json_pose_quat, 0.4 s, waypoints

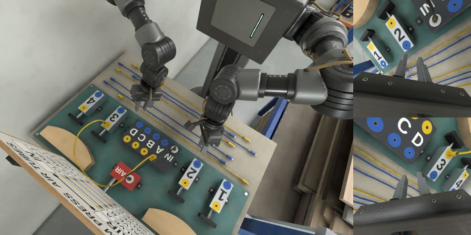R 593 -135 105, 35 -13 -93, 75 -56 36, 24. L 582 169 134, 33 15 -93, -70 -62 -35, 24. Base. Camera 809 159 768, -37 -20 -91, -59 80 7
{"right": {"position": [0.593, -0.135, 0.105], "rotation": [0.139, 0.874, 0.447, 0.129], "gripper": 0.024}, "left": {"position": [0.582, 0.169, 0.134], "rotation": [0.140, -0.891, 0.414, -0.122], "gripper": 0.024}, "base": [0.000, 0.000, 0.000]}

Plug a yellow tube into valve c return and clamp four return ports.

{"right": {"position": [0.577, -0.177, 0.088], "rotation": [0.178, 0.785, 0.593, -0.029]}, "left": {"position": [0.563, 0.302, 0.101], "rotation": [0.171, -0.810, 0.560, 0.035]}}
